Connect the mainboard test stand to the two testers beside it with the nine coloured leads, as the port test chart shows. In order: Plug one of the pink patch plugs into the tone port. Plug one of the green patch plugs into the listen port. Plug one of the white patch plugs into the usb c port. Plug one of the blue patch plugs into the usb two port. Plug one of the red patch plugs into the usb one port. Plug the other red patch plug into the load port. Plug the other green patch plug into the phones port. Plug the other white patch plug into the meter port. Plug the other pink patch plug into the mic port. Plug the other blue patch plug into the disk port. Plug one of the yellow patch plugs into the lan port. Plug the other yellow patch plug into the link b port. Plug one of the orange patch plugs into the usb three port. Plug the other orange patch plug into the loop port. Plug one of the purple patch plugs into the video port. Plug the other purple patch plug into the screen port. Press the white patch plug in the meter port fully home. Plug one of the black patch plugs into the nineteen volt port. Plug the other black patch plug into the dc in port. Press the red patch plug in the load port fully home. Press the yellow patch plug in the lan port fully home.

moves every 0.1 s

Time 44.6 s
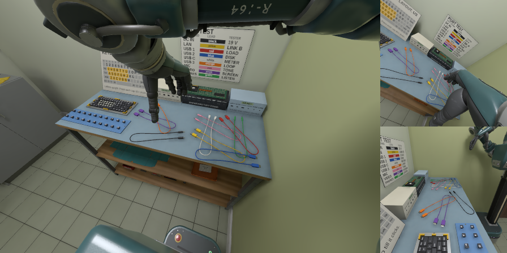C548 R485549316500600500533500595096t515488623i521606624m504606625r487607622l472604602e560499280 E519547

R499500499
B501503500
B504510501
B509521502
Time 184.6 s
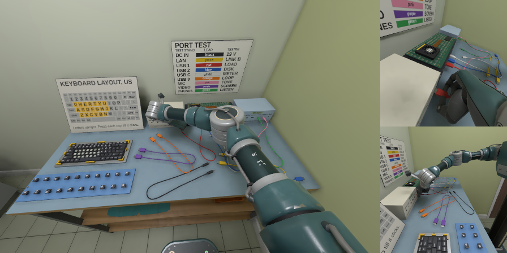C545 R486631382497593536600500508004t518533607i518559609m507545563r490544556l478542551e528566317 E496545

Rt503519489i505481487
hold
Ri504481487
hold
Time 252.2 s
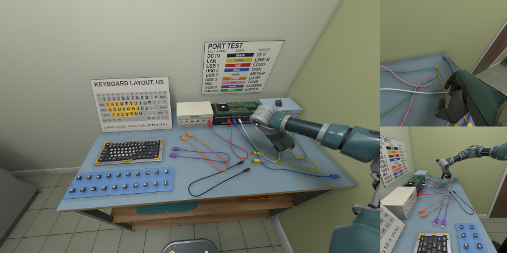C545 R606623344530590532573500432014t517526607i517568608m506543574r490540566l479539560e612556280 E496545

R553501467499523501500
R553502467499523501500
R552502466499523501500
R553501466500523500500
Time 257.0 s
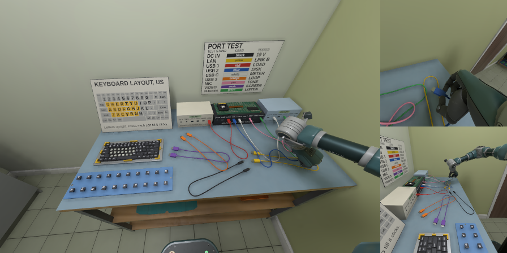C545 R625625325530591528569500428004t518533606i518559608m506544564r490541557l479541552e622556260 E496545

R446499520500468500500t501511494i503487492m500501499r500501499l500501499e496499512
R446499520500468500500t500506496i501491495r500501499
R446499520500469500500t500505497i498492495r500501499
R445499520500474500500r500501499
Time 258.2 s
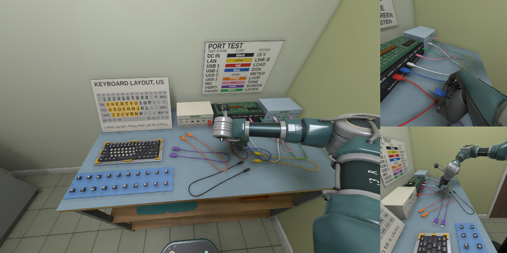C545 R553625353500591541600500500004t518533606i519559608m506545563r490543555l478542551e596557299 E496545

R444499520500496500500
R444499521500495500500
R446499521500495500500
R455504524500496500500
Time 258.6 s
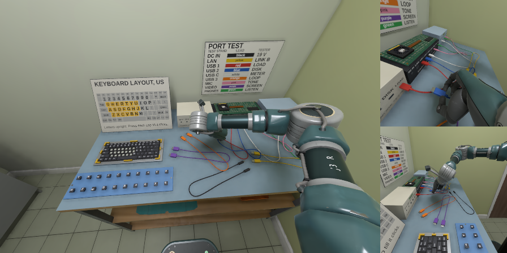C545 R531625362498592540600500506004t518533606i519559608m506545563r490543555l478542551e578558310 E496545

R466509526t501507495i501490494
R481512525501499501500t501506496i501491495
R492511520t501508495i502489494
R499507511t501510494i503488493
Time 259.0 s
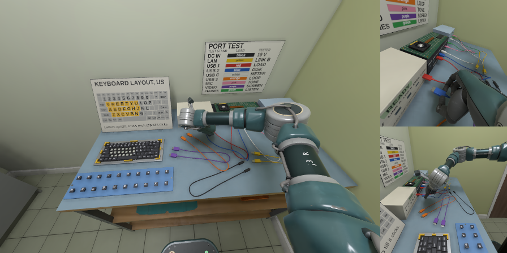C545 R522629371497592540600500508004t519533606i518559608m506545563r490543555l478542551e567561314 E496545

Rt501512493i503486491
Rt500508496i500490494
R499499499t500505497i500492495
hold
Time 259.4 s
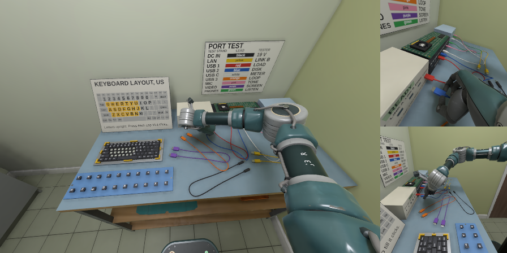C545 R521630373497591540600500508004t519533606i518559608m506545563r490543555l478542551e566562315 E496545

hold
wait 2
R500498503499498500500
R501498507498496500500
R501499512497495500500
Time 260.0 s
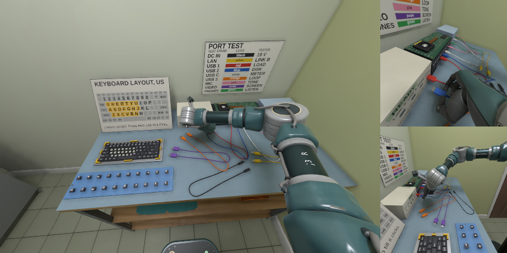C545 R522630375495592538599501511005t519533606i518559608m506545563r490543555l478542551e566561315 E496545

R500501514498495500500
R499503514
R499504512
hold
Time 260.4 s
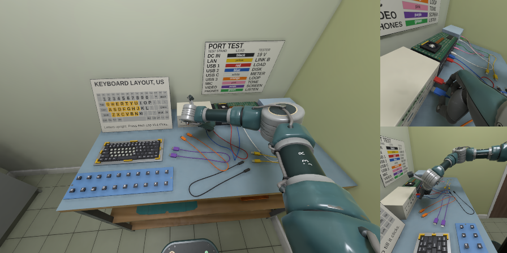C545 R522632381494593537599501515005t519533606i518559608m506545563r490543555l478542551e564562315 E496545

R499500501
R499499499
hold
hold
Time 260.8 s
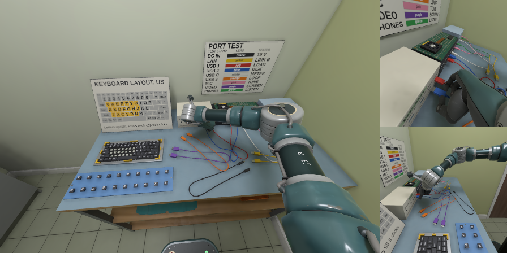C545 R521632381494593537599501515005t519533606i518559608m506545563r490543555l478542551e564562315 E496545

hold
hold
hold
hold
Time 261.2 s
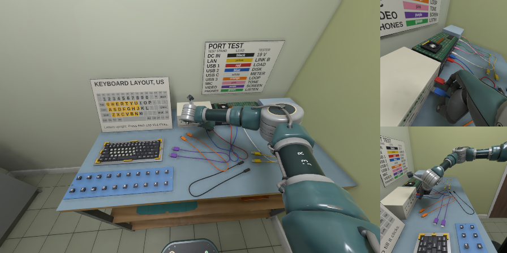C545 R521632381494593537599501515005t519533606i518559608m506545563r490543555l478542551e564562315 E496545

hold
R499501502
R499501505501499500500
R498501506t499507496i502489495
R499500505501500500500t499508496
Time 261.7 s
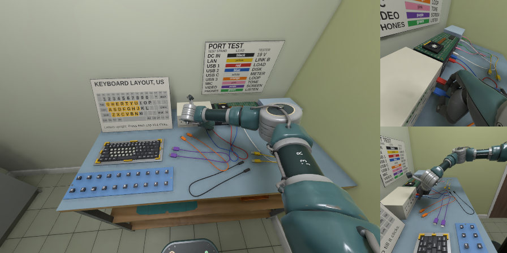C545 R521632382494593537599501516005t519533606i518559608m506545563r490543555l478542551e563562315 E496545

Rt500511495i503487494
Rt501513493i503485492
Rt501515492i503483490
Rt502517490i502482488
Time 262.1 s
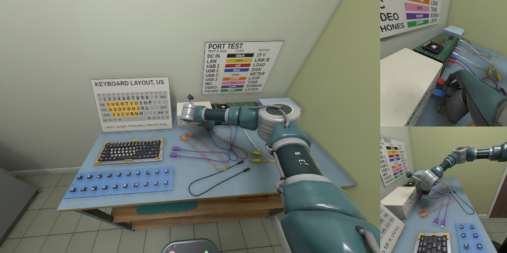C545 R521632384494592538599500515004t517533606i520559609m506545563r490543555l478542551e562563317 E496545

Rt503519489i503480486
R499500501
R499500500t504520488i505479485
R499500497
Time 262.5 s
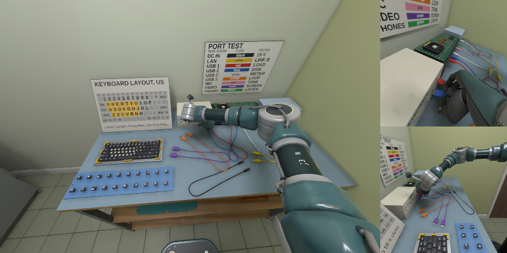C545 R521632384494592538599500515004t515533606i519559609m506545563r490543555l478542551e562563316 E496545

R499500494
hold
Rt504518489i504481487
R499499498t503514492i503484490m500500499
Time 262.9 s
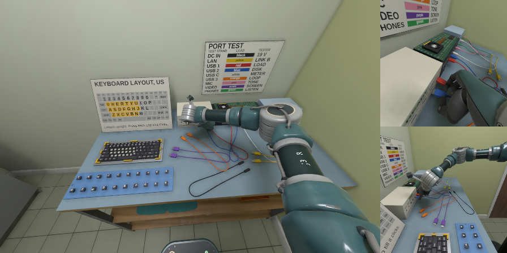C545 R521632382494592538599500515004t516533607i518559609m506545563r490543555l478542551e563562315 E496545

Rt502509495i502489493
R499499499
hold
Rm500500501
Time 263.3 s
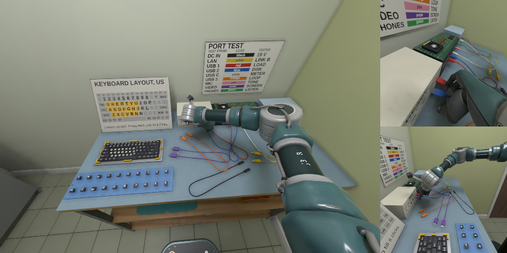C545 R521632382494592538599501515004t517533607i518559609m506545562r490543555l478542551e563562315 E496545

hold
hold
R499499499501501500500
R499499499501502500500
R499499499501503500500
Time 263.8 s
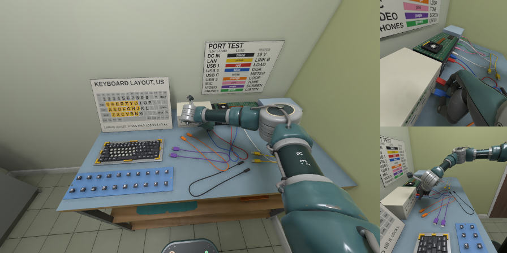C545 R521632382494592539599501514004t517533607i518559609m506545563r490543555l478542551e563562315 E496545

R499498499501503500500
R499498499502503500500
R499498499
R499499499501502500500
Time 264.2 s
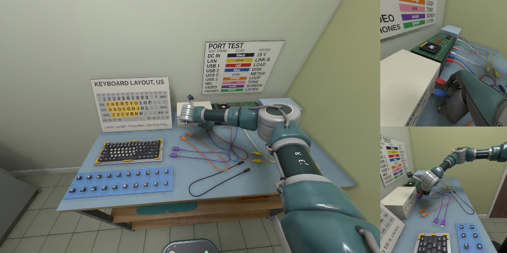C545 R521632382495591541599501510004t517533607i518559609m506545563r490543555l478542551e562563316 E496545

R499498499501503500500
R498498499502503500500
R498499500502503500500
R499499501
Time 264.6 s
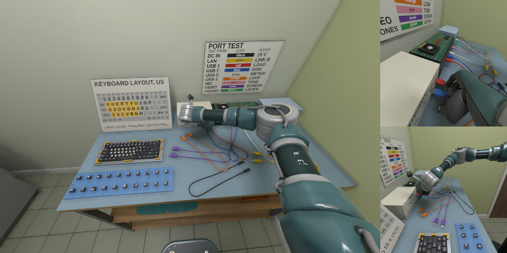C545 R521631382497590543600501506004t517533607i518559609m506545563r490543555l478542551e561563316 E496545

R499499503
R500500502
R500502501
Rt501511494i503486492
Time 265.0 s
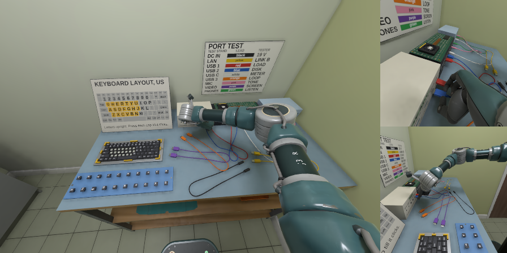C545 R521632383497590543600501506004t516533607i518559609m506545563r490543555l478542551e561563316 E496545

R500502501t501513493i503484491
R501502501t502515492i504483490
Rt502517490i503481488
R499500502t503518489i504480486
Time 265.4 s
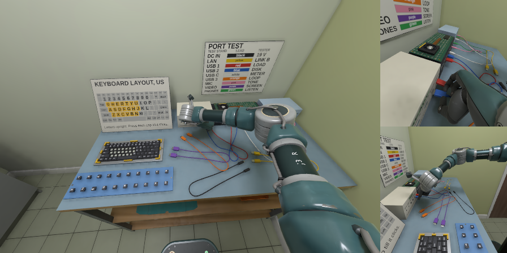C545 R522632384497590543600500506004t515533606i518559609m506545563r490543555l478542551e560564316 E496545

R498498501t503517490i504481487
Rt504518489i505480486
Rt504519488i505479485
Rt504519489
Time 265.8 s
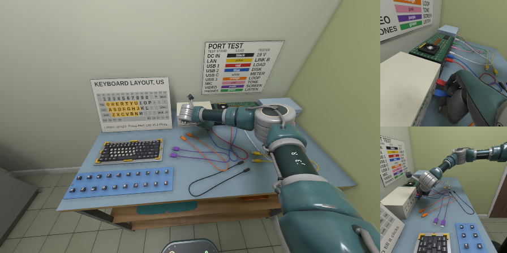C545 R521632384497590543600500505004t515533606i518559609m506545563r490543555l478542551e560564316 E496545

hold
hold
R499499502
hold
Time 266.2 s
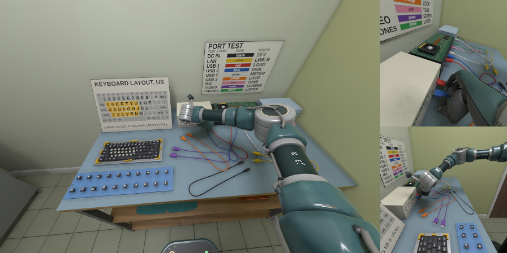C545 R521632384497590543600500505004t515533606i518559609m506545563r490543555l478542551e560564316 E496545

R499499502
hold
hold
R499499498
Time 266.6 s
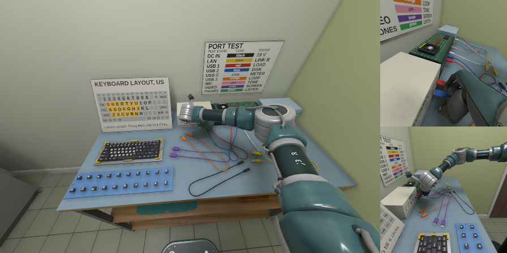C545 R522632384497590543600500505004t515533606i518559609m506545563r490543555l478542551e560564317 E496545

R500499494
R500500494
Rt503515491i504482488
R499499497t503511494i503486491m500500499r499501499l500500499
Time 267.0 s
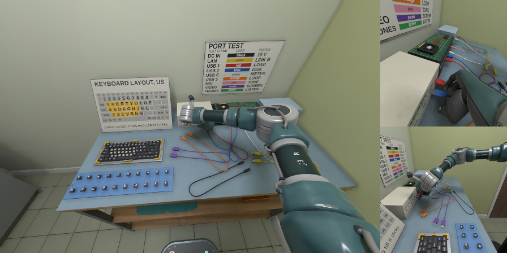C545 R522632382497590543600501506004t515533606i518559609m506545563r490543555l478542551e562563316 E496545

Rt502508495i502488493
Ri502488493
Rr500500501l500500501
hold
hold
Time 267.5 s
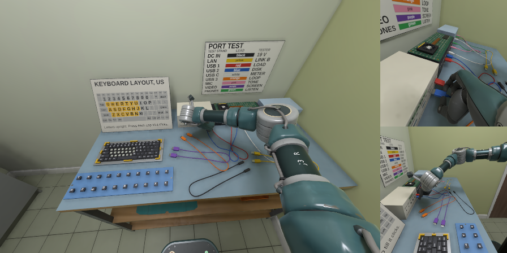C545 R522632382497590543600501506004t516533606i518559609m506545562r490543556l477542551e562563316 E496545

R498498500500501500500
R497497500500502500500
R496496500501503501500
R497496500501503501500
